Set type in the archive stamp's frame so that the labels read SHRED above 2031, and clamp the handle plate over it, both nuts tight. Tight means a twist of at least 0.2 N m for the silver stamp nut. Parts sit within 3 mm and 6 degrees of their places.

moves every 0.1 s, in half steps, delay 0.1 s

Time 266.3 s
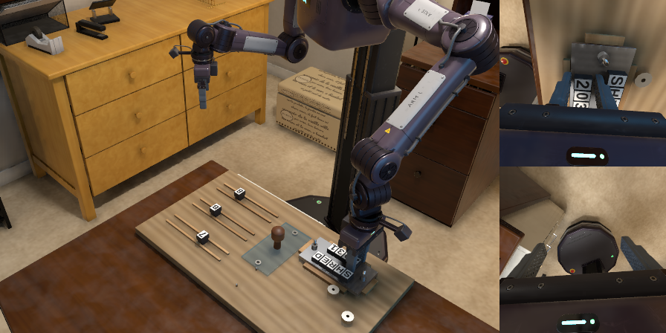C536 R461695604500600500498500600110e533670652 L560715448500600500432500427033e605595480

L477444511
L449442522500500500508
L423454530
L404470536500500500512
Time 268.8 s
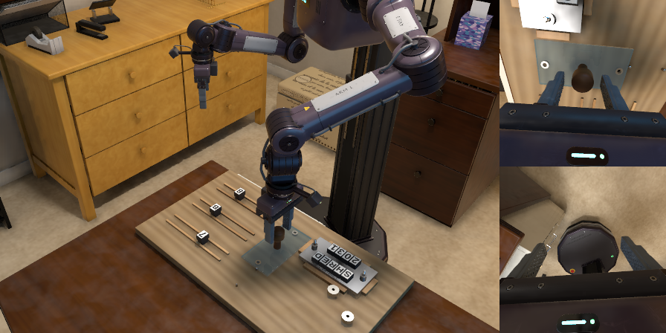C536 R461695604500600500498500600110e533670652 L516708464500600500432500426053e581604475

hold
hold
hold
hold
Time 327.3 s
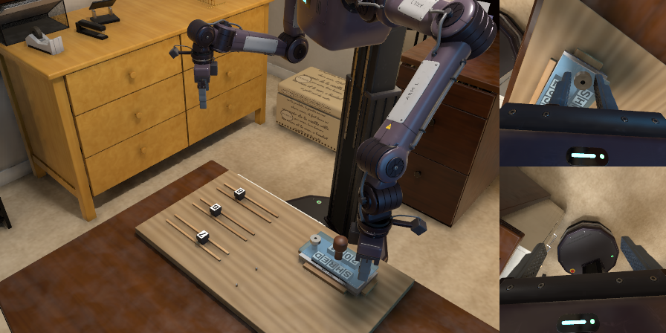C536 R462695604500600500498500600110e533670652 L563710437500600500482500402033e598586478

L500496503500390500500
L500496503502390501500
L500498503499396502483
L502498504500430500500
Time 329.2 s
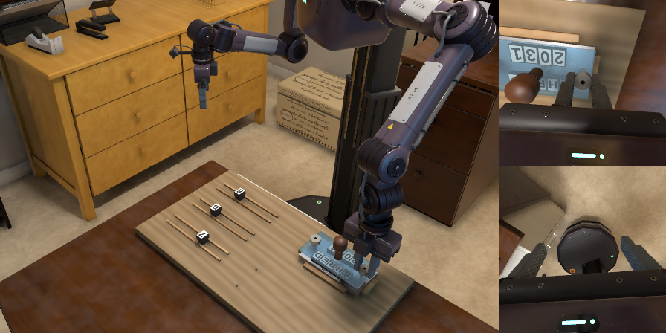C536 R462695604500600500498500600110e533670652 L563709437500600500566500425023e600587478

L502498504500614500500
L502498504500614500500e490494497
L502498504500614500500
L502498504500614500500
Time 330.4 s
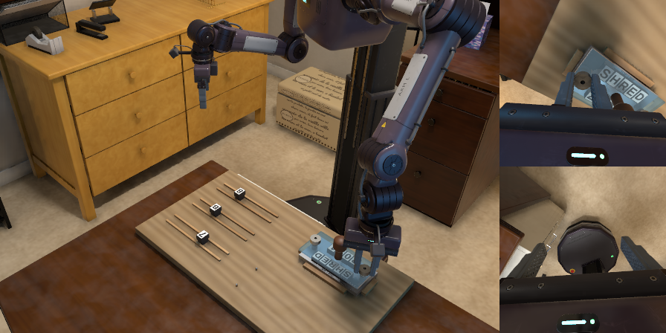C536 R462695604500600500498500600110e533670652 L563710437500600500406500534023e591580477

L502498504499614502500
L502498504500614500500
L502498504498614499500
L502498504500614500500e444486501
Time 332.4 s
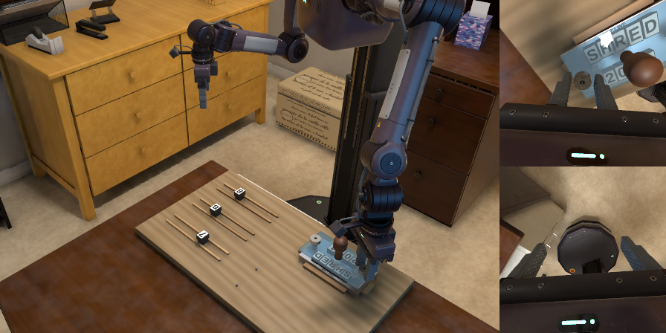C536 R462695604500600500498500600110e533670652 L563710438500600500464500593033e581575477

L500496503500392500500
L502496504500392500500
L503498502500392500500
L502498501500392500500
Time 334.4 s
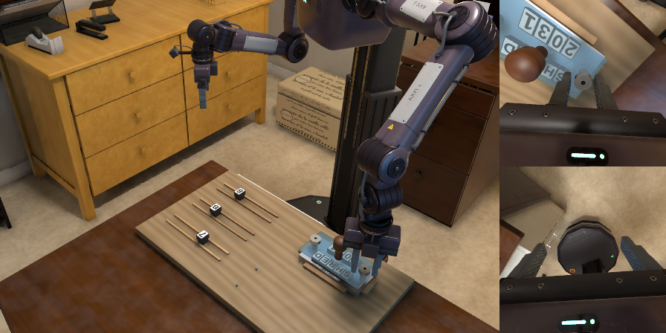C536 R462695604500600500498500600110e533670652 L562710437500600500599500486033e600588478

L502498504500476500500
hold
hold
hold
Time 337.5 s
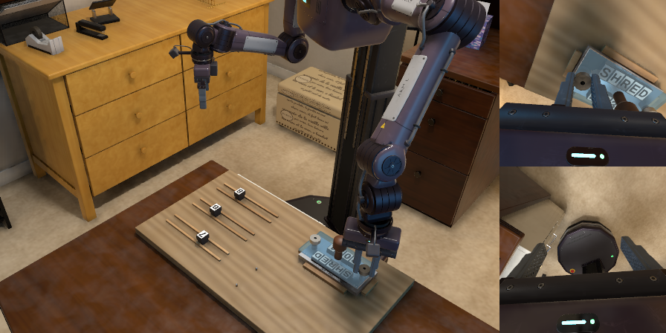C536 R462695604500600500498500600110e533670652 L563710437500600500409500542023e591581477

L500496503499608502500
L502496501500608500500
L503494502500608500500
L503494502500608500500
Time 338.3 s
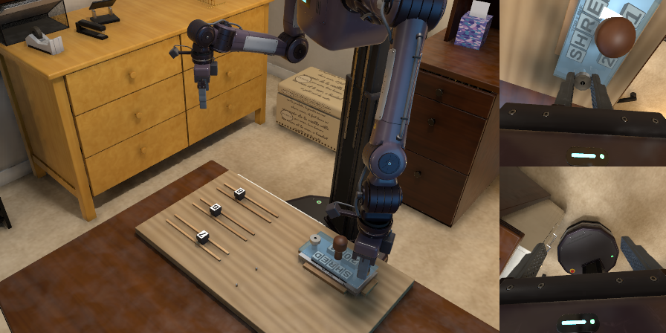C536 R462695604500600500498500600110e533670652 L562710438500600500551500586023e573574477

L502496501500520500500
hold
L503496502500492500500
L500496503500452500500
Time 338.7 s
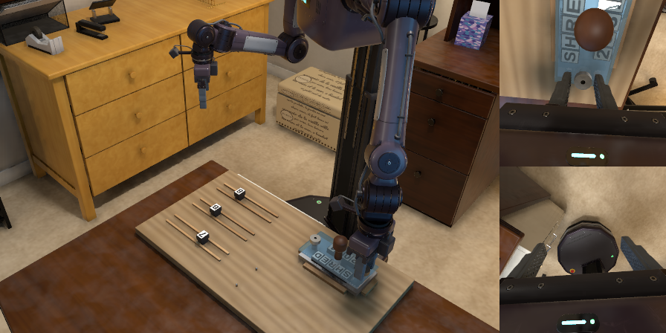C536 R462695604500600500498500600110e533670652 L563710437500600500565500576033e569573477

L500498503500412500500
L500498503500394500500
L503498502500390500500
L500498503498392499500
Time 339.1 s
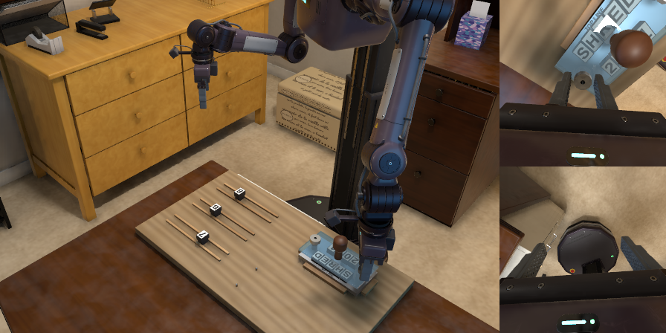C536 R462695604500600500498500600110e533670652 L562710437499600500504500600033e577574477

L500498503498392499500
L502496504500392500500
L502496504500392500500
L503498502500392500500e527522500
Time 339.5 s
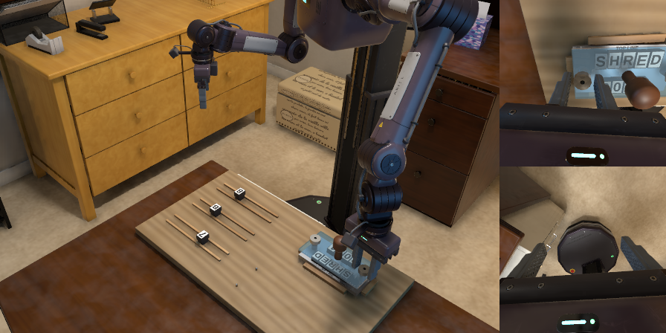C536 R462695604500600500498500600110e533670652 L562710437500600500428500570033e587578477

L502498501500392500500
L500496503500392500500
L502496504500392500500
L502498504500392500500
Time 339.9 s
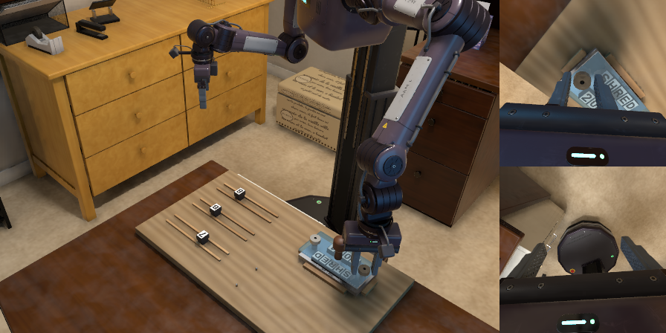C536 R462695604500600500498500600110e533670651 L562710437500600500400500493033e594582477

L502498504500392500500
L503498502500392500500
L502498501500392500500
L500498503500390500500
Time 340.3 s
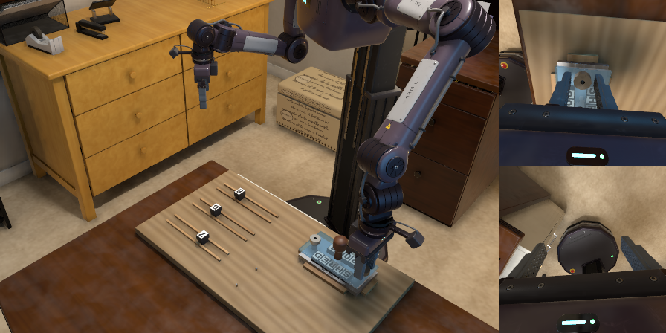C536 R462695604500600500498500600110e533670651 L563710437499600500439500421033e597585478

L500496503500392500500
L502496504500392500500
L502498504500392500500
L502498504500392500500
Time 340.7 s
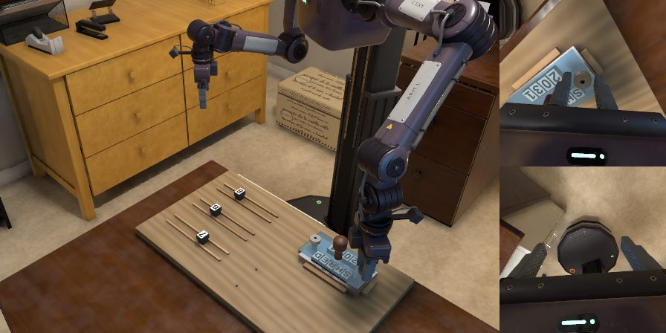C536 R462695604500600500498500600110e533670651 L562710437500600500519500402033e599587478

L503498502500392500500
L502498501500392500500
L500498503500390500500
L500498503500390500500
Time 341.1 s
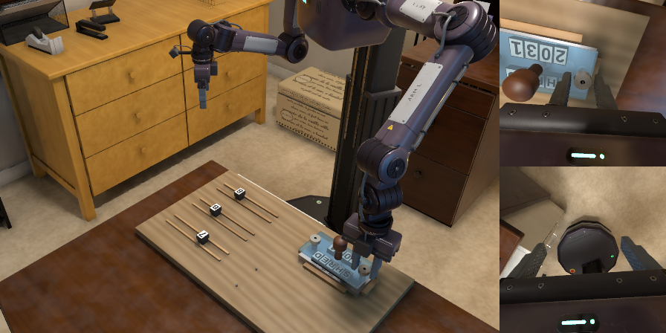C536 R462695604500600500498500600110e533670652 L562710437500600500586500448033e600588478

L500498503500400500483
L502496504499436502500
L502496504499476502500
hold
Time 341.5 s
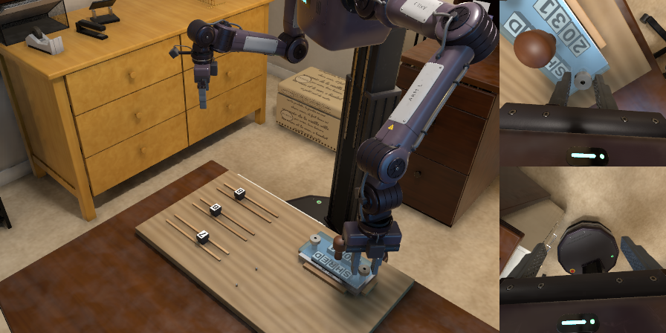C536 R462695604500600500498500600110e533670652 L562710438500600499600500506026e601589478

L502498501500500500500
hold
L502498501500500500492
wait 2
L502498501500546500500
L502498501500594500500
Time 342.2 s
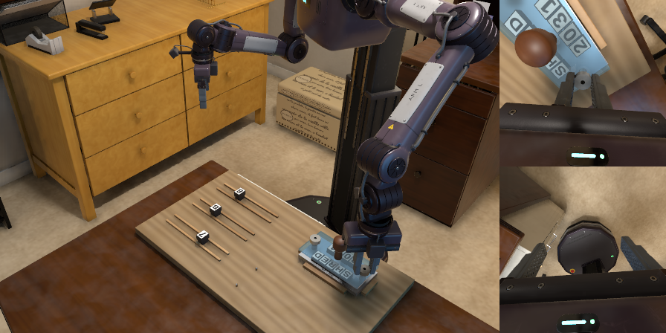C536 R462695604500600500498500600110e533670652 L562710438500600500600500501023e601589478

L502498501500608500500
L502498501500608500500
L500498503500608500500
L500498503500608500500
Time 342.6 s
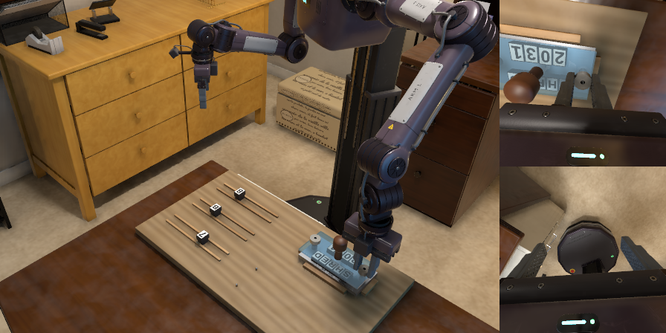C536 R462695604500600500498500600110e533670652 L563710437500600500569500427023e600588478

L500498503500610500500
L500498503498610499500
L500498503498608499500e490494497
L500498503500610500500
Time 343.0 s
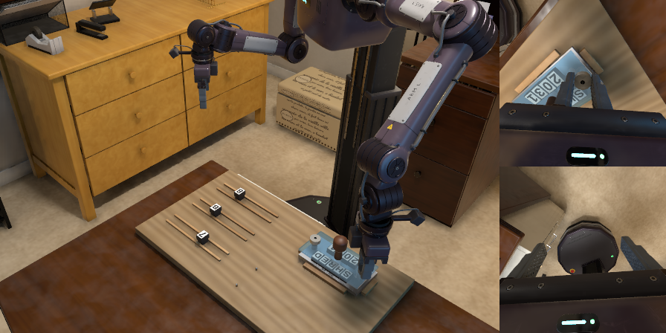C536 R462695604500600500498500600110e533670651 L563710437500600500491500400023e599587478

L500498503500610500500
L500498503500608500500
L500498503499608502500
L500498503499610502500
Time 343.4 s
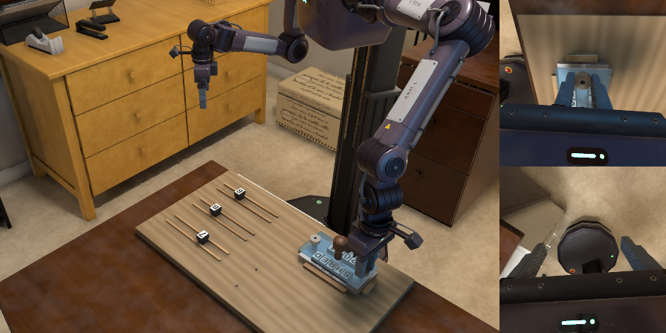C536 R462695604500600500498500600110e533670651 L563710437500600500420500440023e597585478

L500498503500610500500
L500498503499608502500
L502498504499608502500e475484497
L502498504500610500500
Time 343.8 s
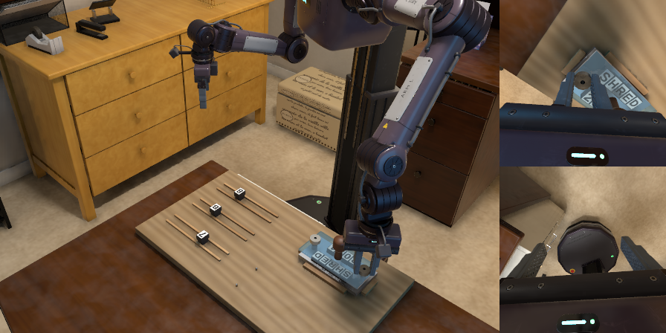C536 R462695604500600500498500600110e533670652 L562710437500600500402500520023e594583477

L502498504500610500500
L502498504500608500500
L502498504500608500500
L502498504500608500500
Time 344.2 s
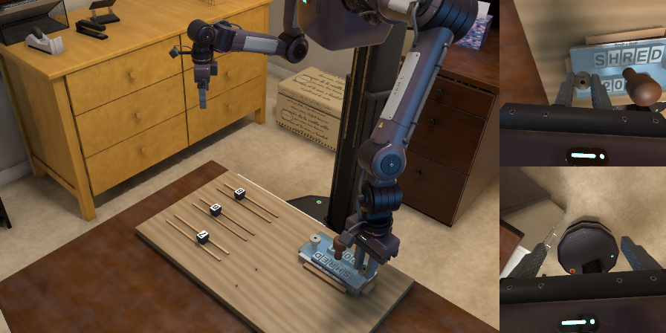C536 R462695604500600500498500600110e533670652 L562710437500600500451500587023e587578477

L503498502500610500500e448486499
L503498502500610500500
L503498502497608500500
L502498501497600500510
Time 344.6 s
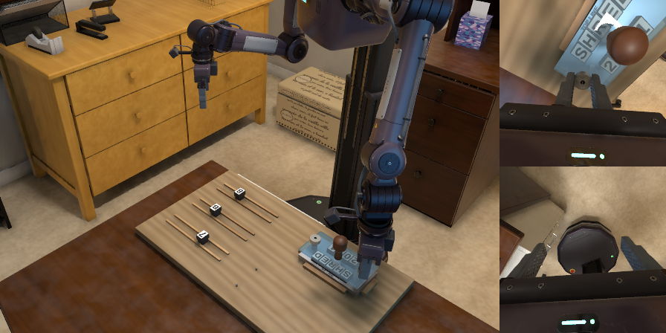C536 R461695605500600500498500600110e533670652 L562710437500600500533500594023e577574477

L502498501500562500500
hold
L502498501498502499500
L500498503498492499500
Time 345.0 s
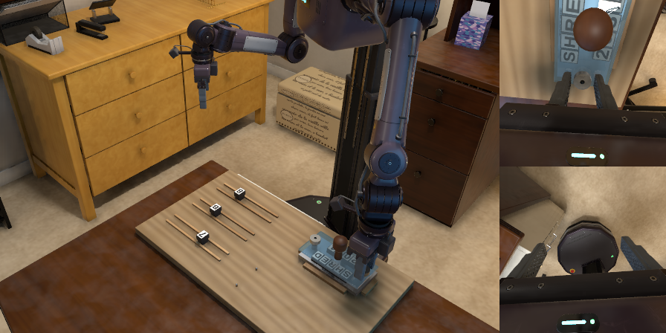C536 R462695604500600500498500600110e533670652 L563710437500600500565500576033e571573477

L500496503500454500500
L502496501500412500500
L502498501500394500500
L500498503499390502500
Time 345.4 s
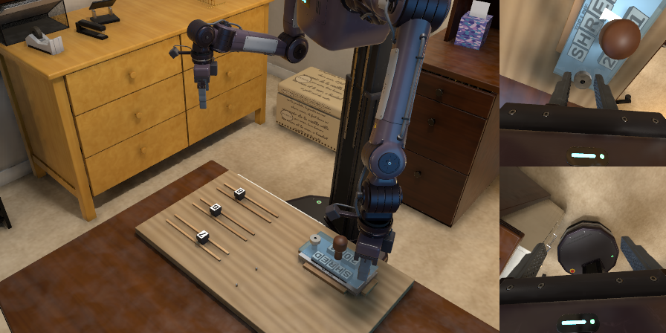C536 R461695604500600500498500600110e533670652 L563710437500600500525500597033e575574477

L500498503499392502500
L502498504500392500500
L500496503500392500500e533520499
L500496503500392500500
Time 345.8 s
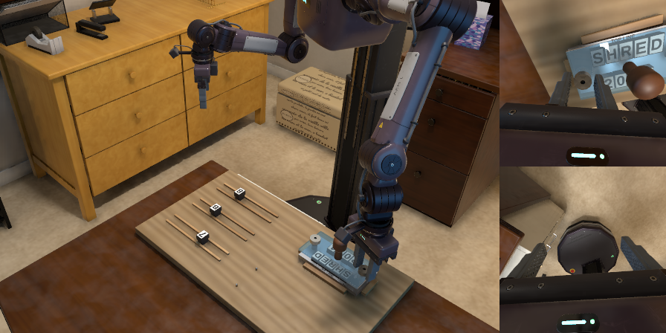C536 R462695604500600500498500600110e533670652 L562710437499600500444500583033e586578477

L503498502500392500500
L503498502500392500500
L503498502500392500500
L502498504500392500500
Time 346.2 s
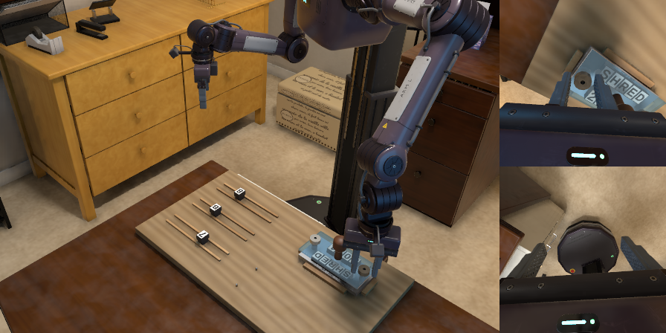C536 R462695604500600500498500600110e533670652 L563710437500600500401500514033e593582477

L500498503500392500500
L500496503500392500500
L502496504500392500500
L502498504500390500500
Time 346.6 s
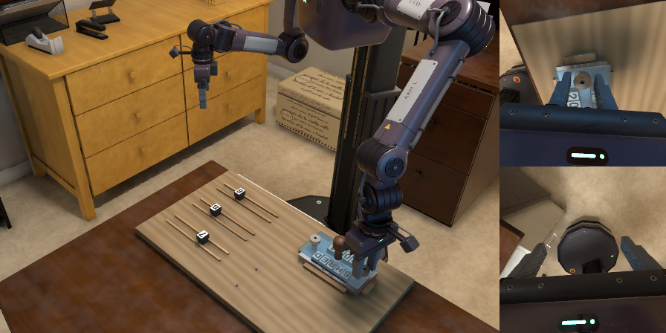C536 R462695604500600500498500600110e533670652 L562710437500600500424500435033e597585478

L502498501500392500500
L502498501500392500500
L502498504500392500500
L502496504500392500500
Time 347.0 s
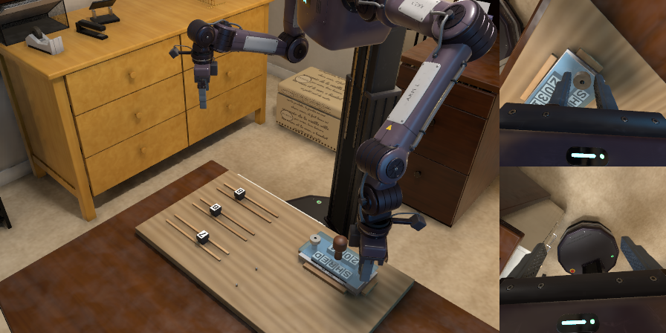C536 R462695604500600500498500600110e533670652 L562710437500600500498500400033e599587478

L502496504499392502500
L500498503499392502500
L500498503502392501500
L502498501502392501500
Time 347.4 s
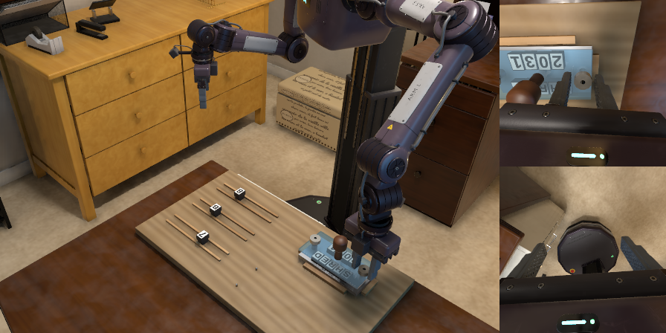C536 R462695604500600500498500600110e533670652 L562710437500600500573500432033e600588478

L502498501500392500500
L502498504500398500483
L502498504500434500500
L500498503500476500500
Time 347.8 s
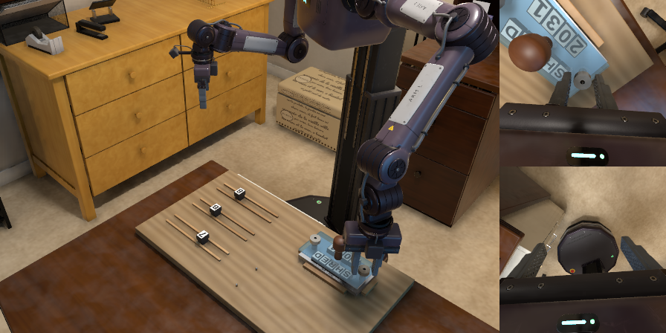C536 R462695604500600500498500600110e533670652 L563710437500600500600500502033e601589478

hold
hold
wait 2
L502496501499500502492
hold
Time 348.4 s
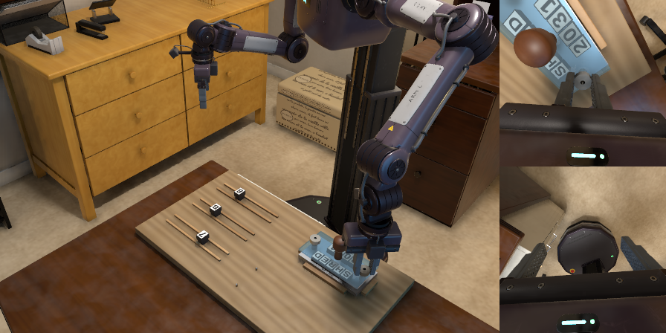C536 R462695604500600500498500600110e533670652 L562710437500600500600500507023e601589478

hold
hold
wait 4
L502496501500548500500
L502496501500596500500
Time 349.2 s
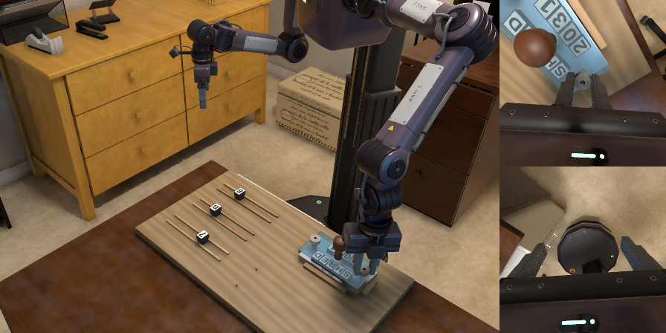C536 R462695604500600500498500600110e533670652 L562710437500600500600500501023e601589478

L502496501499612502500
L502496501499612502500
L502496501498614499500
L502496501498614499500
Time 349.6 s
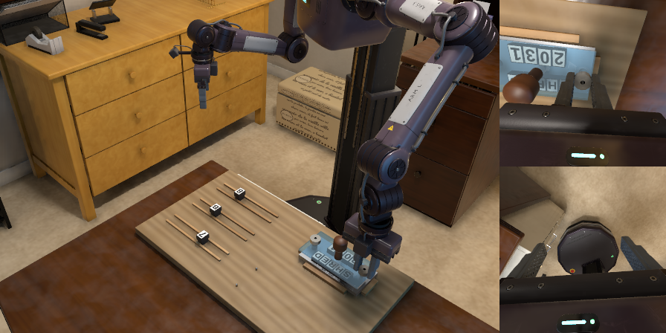C536 R462695604500600500498500600110e533670652 L563710437500600500567500425023e600588478

L502496501500614500500
L502496501499612502500
L502496501497612500500e491490498
L502496501498612499500
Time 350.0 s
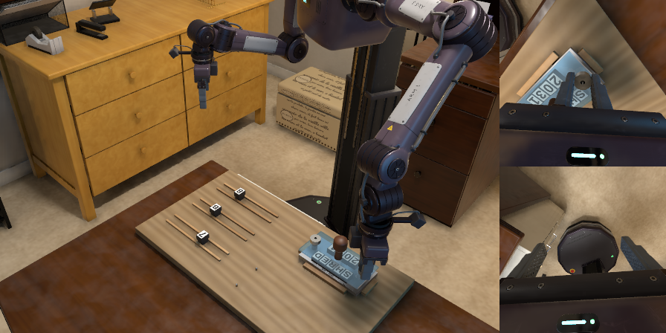C536 R462695604500600500498500600110e533670652 L563710437500600500486500401023e599588478

L502496501498614499500
L502496501497608500500
L502496501499582502500
L502496501500554500500
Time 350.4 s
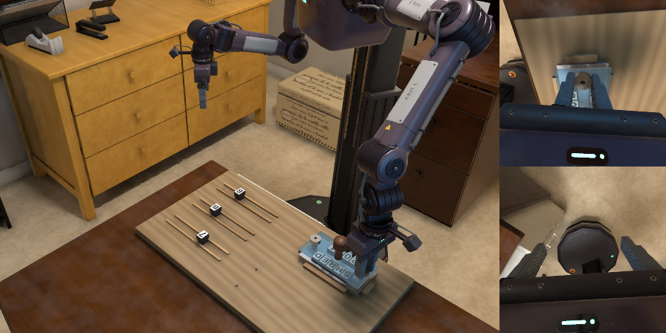C536 R462695604500600500498500600110e533670652 L563710437500600500418500443023e597586478

L502496501499540502500
L502496501499536502500
L502496501499538502500
L500496503499544502500
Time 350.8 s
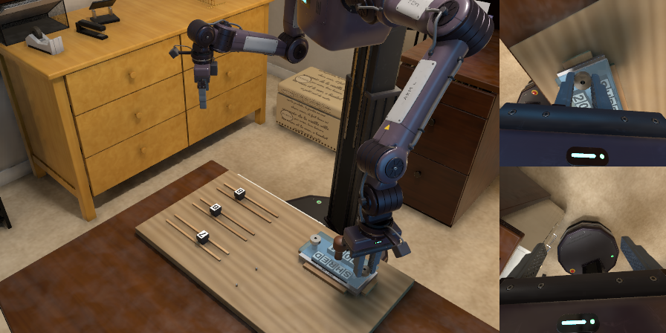C536 R462695604500600500498500600110e533670652 L563710437500600500405500469023e596585477

L500496503497570500500
L502496501499592502500e482488497
L502496501500578500500
L502496501500552500500
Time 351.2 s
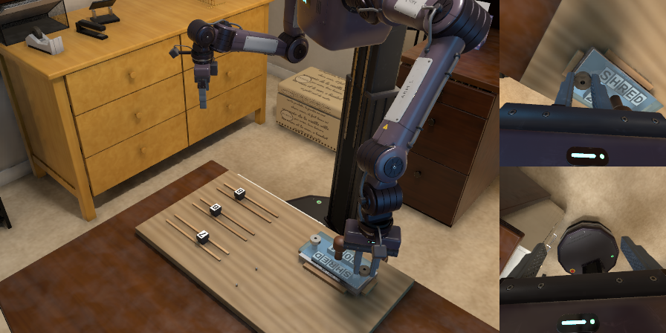C536 R462695604500600500498500600110e533670652 L563710437500600500404500527023e594583477

L502496501500542500500
L502496501500540500500
L502496501499538502500
L502496501499542502500
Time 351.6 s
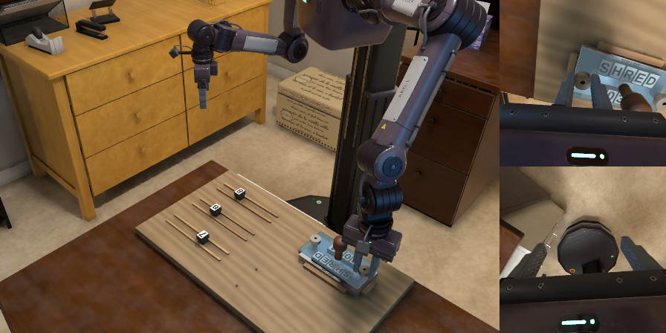C536 R462695604500600500498500600110e533670652 L563710437500600500417500556023e592581477

L502496501500570500500
L502498504500500500500
hold
hold
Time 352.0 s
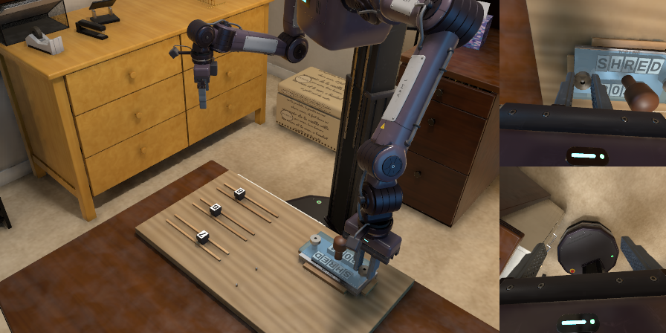C536 R461695604500600500498500600110e533670652 L563710437500600500425500567023e590580477

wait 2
L500498503500502500500
L502498501500526500500
L502498501500552500500
L503498502498562499500
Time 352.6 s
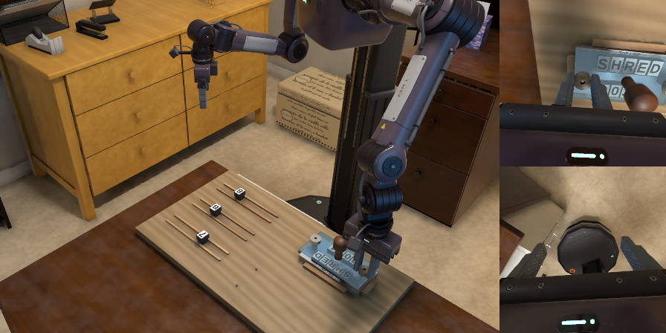C536 R462695604500600500498500600110e533670652 L563710437500600500430500572023e590580477

L503498502498558499500
L503498502500536500500
L503498502500514500500
hold
